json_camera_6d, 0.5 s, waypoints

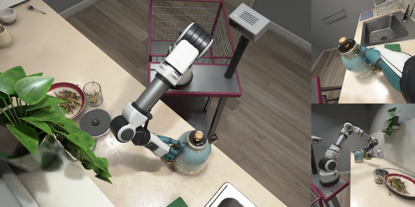R 57 138 1018, 43 -14 89, 56 81 -14, 0, tips 65 96 79, 23 81 105, 4 84 111, -13 79 106. Camera 1099, 5 -54 -84
{"arm": {"position": [0.057, 0.138, 1.018], "rotation": [0.704, -0.563, -0.432, 0.563, 0.814, -0.144], "gripper": 0.000, "thumb": [0.065, 0.096, 0.079], "index": [0.023, 0.081, 0.105], "middle": [0.004, 0.084, 0.111], "ring": [-0.013, 0.079, 0.106]}}

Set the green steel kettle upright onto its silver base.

{"arm": {"position": [0.045, 0.121, 1.025], "rotation": [0.745, -0.425, -0.514, 0.499, 0.867, 0.006], "gripper": 0.000, "thumb": [0.065, 0.096, 0.079], "index": [0.023, 0.081, 0.105], "middle": [0.004, 0.084, 0.111], "ring": [-0.013, 0.077, 0.105]}}
